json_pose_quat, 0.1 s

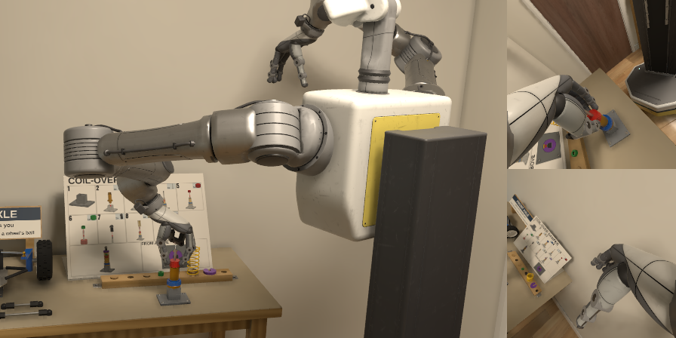R 525 -203 583, 0 0 -100, 100 0 0, 104, tips 9 -10 133, 25 112 135, 7 113 135, -11 113 131. L 551 128 114, 1 0 -100, 44 90 1, 19, tips 16 -32 134, 26 -67 135, 6 -68 135, -11 -45 61. Base. Camera -839 1092 734, 74 -64 -21, -65 -76 6
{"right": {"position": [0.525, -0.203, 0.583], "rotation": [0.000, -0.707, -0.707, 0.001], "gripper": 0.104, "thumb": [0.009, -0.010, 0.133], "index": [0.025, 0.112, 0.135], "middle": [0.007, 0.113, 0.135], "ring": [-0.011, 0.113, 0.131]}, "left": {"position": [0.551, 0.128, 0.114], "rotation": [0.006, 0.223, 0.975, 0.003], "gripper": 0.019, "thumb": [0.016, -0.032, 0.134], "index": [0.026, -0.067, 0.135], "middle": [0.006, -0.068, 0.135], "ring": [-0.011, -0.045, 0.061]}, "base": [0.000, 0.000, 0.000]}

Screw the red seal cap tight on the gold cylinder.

{"right": {"rotation": [0.001, -0.707, -0.707, 0.001]}, "left": {"position": [0.551, 0.127, 0.114], "rotation": [0.000, 0.451, 0.892, 0.000], "gripper": 0.004, "thumb": [0.016, -0.045, 0.130], "index": [0.025, -0.061, 0.133], "middle": [0.006, -0.062, 0.133], "ring": [-0.011, -0.046, 0.060]}}
